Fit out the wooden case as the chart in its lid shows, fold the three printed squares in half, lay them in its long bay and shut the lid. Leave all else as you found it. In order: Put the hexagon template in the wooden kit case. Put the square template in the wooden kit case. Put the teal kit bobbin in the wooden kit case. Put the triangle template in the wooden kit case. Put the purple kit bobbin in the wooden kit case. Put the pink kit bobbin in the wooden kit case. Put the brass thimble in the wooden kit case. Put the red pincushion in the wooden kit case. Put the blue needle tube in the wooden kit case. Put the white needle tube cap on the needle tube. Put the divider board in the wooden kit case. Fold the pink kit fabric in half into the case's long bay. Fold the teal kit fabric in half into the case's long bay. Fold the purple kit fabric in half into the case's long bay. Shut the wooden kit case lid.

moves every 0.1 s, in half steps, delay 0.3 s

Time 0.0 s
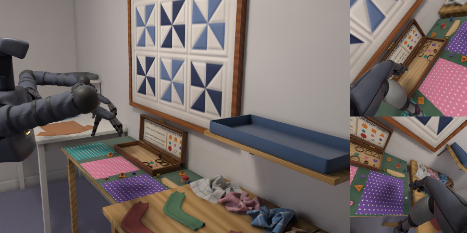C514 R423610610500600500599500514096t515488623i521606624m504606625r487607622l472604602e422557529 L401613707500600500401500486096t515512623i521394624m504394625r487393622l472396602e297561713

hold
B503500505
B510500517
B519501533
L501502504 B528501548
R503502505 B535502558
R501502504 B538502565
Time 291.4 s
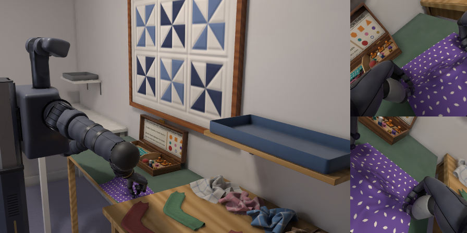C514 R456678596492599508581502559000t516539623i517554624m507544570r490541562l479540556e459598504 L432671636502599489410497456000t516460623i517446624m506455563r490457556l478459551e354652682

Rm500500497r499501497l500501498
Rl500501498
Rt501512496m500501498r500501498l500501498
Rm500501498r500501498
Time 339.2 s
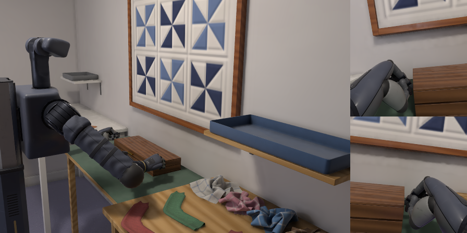C514 R481665656531559575576438517000t521544581i517548625m506544574r490540566l478539560e459630540 L410665765579562496451559436000t521456580i517453624m506456575r490460566l478461560e309644693

R495510505i501495498 L507512493i500501500
R497508506498498502500 L507512493i501503499
R495508505 L507510493i501505498
R495506505i500496499
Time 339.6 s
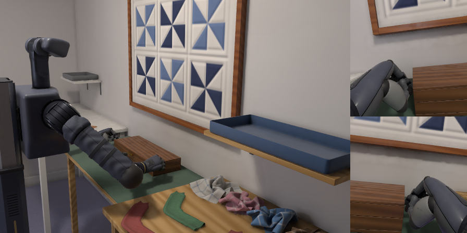C514 R480667656531558575576438517000t521544581i517550625m506544574r490540566l478539560e458631540 L410666765579561496451559436000t521456580i517450625m506456575r490460566l478461560e310645692

R495506505i500497499 L505510493i501505498
Ri501496498 Li501506498
Ri501494498 Li501507498
Ri501493497
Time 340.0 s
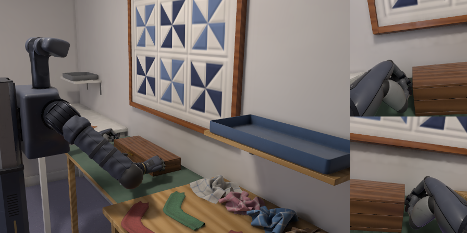C514 R480667656531559575576438517000t521544581i517550625m506544574r490540566l478539560e458631540 L410667765579561496451559436000t521456580i517449625m506456575r490460566l478461560e310646692

hold
Ri501493497 Li501507497
Ri501492497 Li501508497
Ri501493497
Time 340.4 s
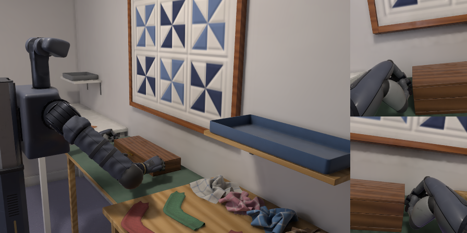C514 R481668656531559575576438518000t521544581i517549625m506544574r490540566l478539560e458632540 L410668765579561496451559436000t521456580i517450625m506456575r490460566l478461560e310646692

Ri501492497 Li501506498
Ri502490496 Li501508497
hold
Ri502490496 L505504495
R496502497i502489495 L500504500i502509496
R498500491i502488495 L493502505i502509496
R502496488 L490498510i502509496
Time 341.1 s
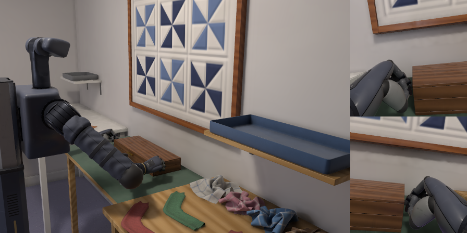C514 R481668656531559574577438517000t521544581i517548624m506544574r490540566l478539560e458632541 L410668765579561496451559436000t521456580i517450625m506456575r490460566l478461560e310646692

R507496483 L487496514i501506497
R510496482i499503501e505488485 L485496515i499498502
R505496483i499506503e507486487 L485494513i499494503
R499488485498500500500i499504502 L485486503504498503500i499494503
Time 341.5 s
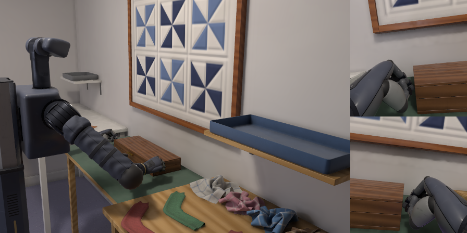C514 R481668655530559575577438518000t521544580i519539621m506544574r490540566l478539560e458631539 L409668766579562495450559436000t521456580i519458622m506456575r490460566l478461560e311646692

R490476486494502497500i499505502 L483478493505498505500i499496502
R481464484491502496500 L476464487509498506500i499496501e447478502
R475456481489502496500i500502501 L471454482511498506500e437470500
R473454481489504496500 L470450478511498506500e437466498
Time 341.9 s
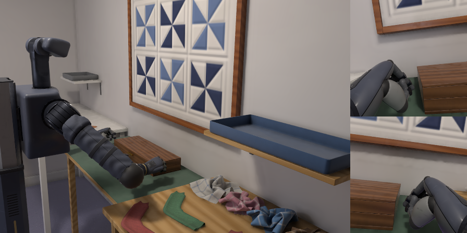C514 R482667651530559575577438518000t521544581i518543623m506544574r490540566l478539560e459628535 L406667769579562496451559436000t521456580i518457623m506456575r490460566l478461560e309644693

R476452479487504495500 L470450478513498507500i500498501e437460500
R476452479489502494500 L474452475511496506500i500498501e434448506
R476454479489502494500 L477452471509496508500e432430513
R477456481491504496500 L479454470509496508500e434406526
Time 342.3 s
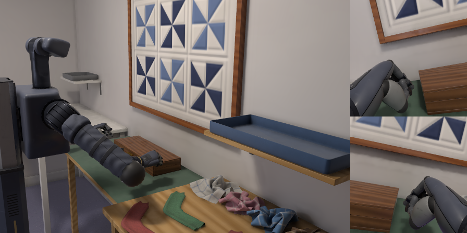C514 R477658647534564569575438521000t521544581i518547624m506544574r490540566l478539560e461625532 L399657765575566503449561440000t521456580i518454624m506456575r490460566l478461560e296638693

R479456484493504497500 L482456468509496508500e439372541
R480460486493502497500 L486458469507496507500e454354546
R484462487493502497500 L490464469505498507500e478372539
R485466485493504497500 L491468472505498505500e486406520
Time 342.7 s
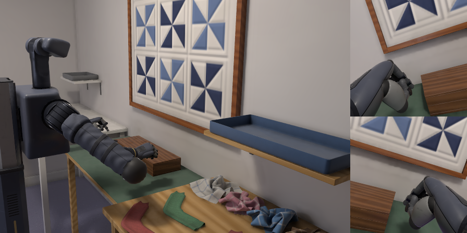C514 R472649643537568563573437525000t521544581i518548625m506544574r490540566l478539560e463621530 L394648760572569510447563443000t521456580i518452625m506456575r490460566l478461560e281622697

R484466487494504497500 L491468474505496505500e489442504
R482464488494502497500 L488468475507496507500e482478486
R486470489494502497500 L490472478505498507500e481498480
R490478490496502497500 L491478482503498505500e483506480
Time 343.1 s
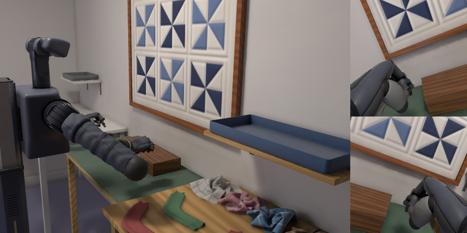C514 R468639639541571557572437527000t521544581i518548625m506544574r490540566l478539560e464619530 L391638753567572516445563445000t521456580i518452625m506456575r490460566l478461560e275595705

R495488495 L496488491e490506488
L498496498
R500498500
L500500500
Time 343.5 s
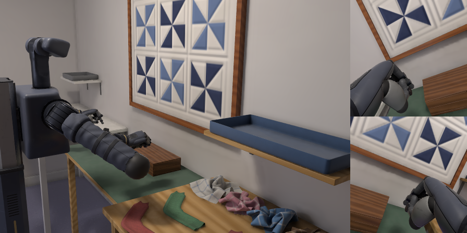C514 R465633636543572555571436528000t521544581i518548625m506544574r490540566l478539560e465618532 L389633749564574520444563446000t521456580i518452625m506456575r490460566l478461560e271592701

hold
hold
Lt500500504i499495501m500500501
Lt499503521i499482504m499498515r500502508l500501502
Lt496523540i499462504m498486536r499499529l501503518
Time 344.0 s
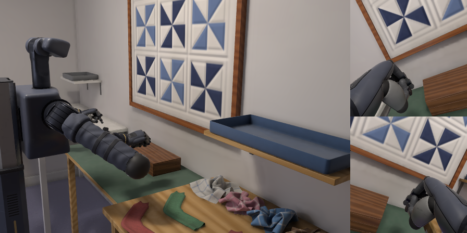C514 R464632636543572554571436528000t521544581i518548625m506544574r490540566l478539560e465618532 L388632748563575520444563446000t521456580i518452625m506456575r490460566l478461560e270593701

Lt495545538i502454501m498455546r497470551l498484542
Lt496548521i504461496m499442532r496442545l494449543
Lt498532504i504478496m500454512r499443523l494437522
Lt499516497i502490497l497453499
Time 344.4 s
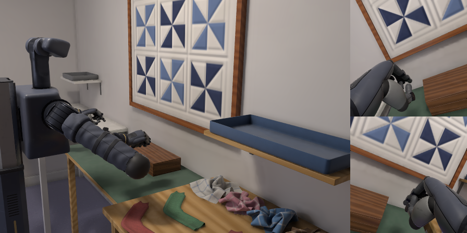C514 R464632636543572554571436528000t521544581i518548625m506544574r490540566l478539560e465618532 L388632748563575520444562446015t518467613i516425629m505450603r490462587l479465573e270593701

Li501497499m500493499r501484498l500482495
Lt500503499r500491499l500493496
Rt500500504i499505502m500500502
Rt498496522i499516503m500502515r500499507l500499502
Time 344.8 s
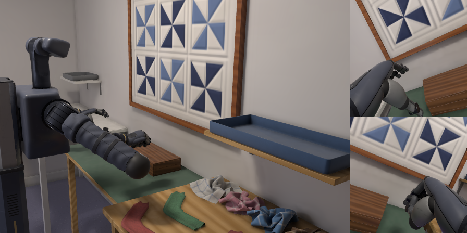C514 R464632636543572554571436528000t521544581i518548625m506544574r490540566l478539560e465618532 L388632748563575520444563446096t515510624i520397625m504395625r488400623l472400605e271593701

Rt496476540i500535504m499514536r499502529l500498519
Rt495452537i502546501m498545546r498531551l498515542 Ll500499500
Rt496450519i504542496m499558532r498558545l494550543
Rt498470503m500546512r499557523l495562522
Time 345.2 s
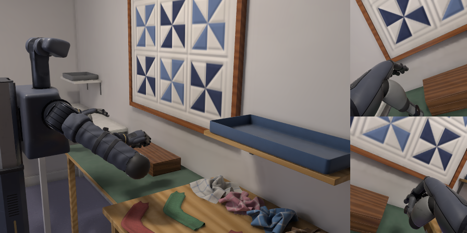C514 R464632636543572554571436528000t520543595i517556627m506544585r490539571l478538562e465618532 L388632748563575520444563446096t515512623i521395625m504394625r488393622l472396602e270593701

R500500500t499488498i502512497r499535503l497548499
Rt500495498m500507499r500516498l500518494
Rt500496499l500508496
hold
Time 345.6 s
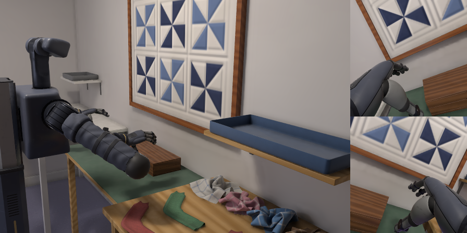C514 R464632636543572554571436528095t515492624i520601626m504602626r488596623l472592608e465618532 L388632748563575520444562446096t515512623i521395624m504394625r488393622l472395602e270593701

Rl499502499
Rr500501500
hold
Rl500501500
hold
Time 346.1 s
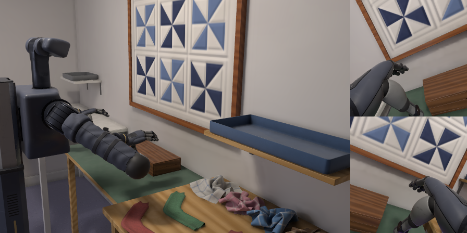C514 R464632636543572554571436528096t515487623i521606624m504606625r488607622l472604602e465618532 L388632748563575520444562446096t515512623i521395624m504394625r488393622l472395602e270593701

hold
hold
hold
hold
hold
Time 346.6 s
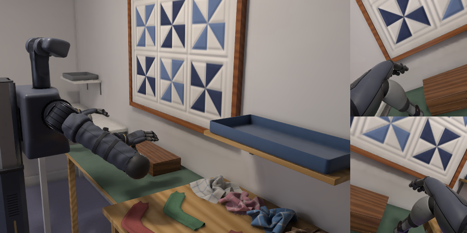C514 R464632636543572554571436528096t515487623i521606624m504606625r488607622l472603603e465618532 L388632748563575520444562446096t515512623i521395624m504394625r488393622l472395602e270593701

hold
hold
hold
hold
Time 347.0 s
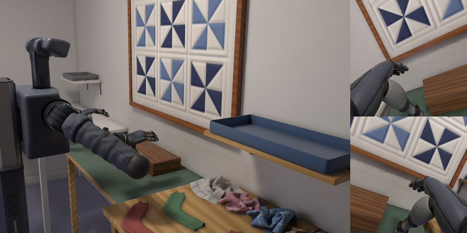C514 R464632636543572554571436528096t515487623i521606624m504606625r488607622l472603603e465618532 L388632748563575520444562446096t515512623i521395624m504394625r488393622l472395602e270593701

hold
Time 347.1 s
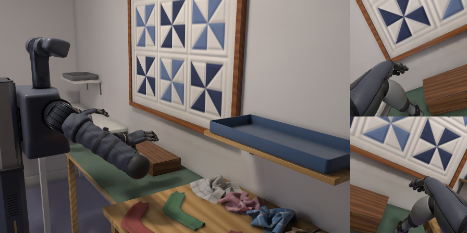C514 R464632636543572554571436528096t515487623i521606624m504606625r488607622l472603603e465618532 L388632748563575520444562446096t515512623i521395624m504394625r488393622l472395602e270593701

hold
hold
hold
hold
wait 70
done
